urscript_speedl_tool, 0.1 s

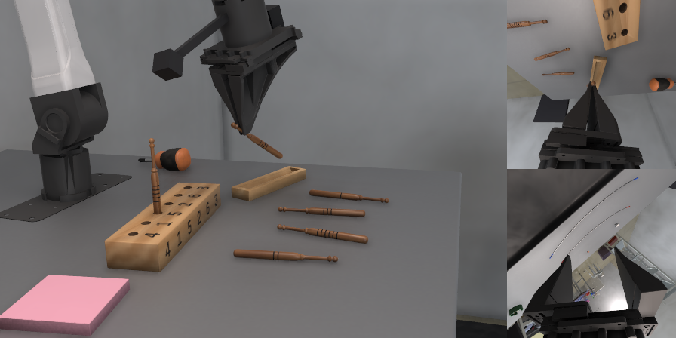R -271 115 66, 69 71 16, 36 -53 77, 75. L -17 135 694, 22 95 22, -70 0 71, 2. Camera 233, -1 26 96, 100 4 0

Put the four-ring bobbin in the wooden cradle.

speedl(in_tool([0.000, 0.000, 0.000, 0.00, 0.00, 0.00]), a=5) # right
rq_move(0) # right
speedl(in_tool([-0.069, 0.049, 0.089, -0.12, -0.60, -0.12]), a=5) # left
rq_move(255) # left
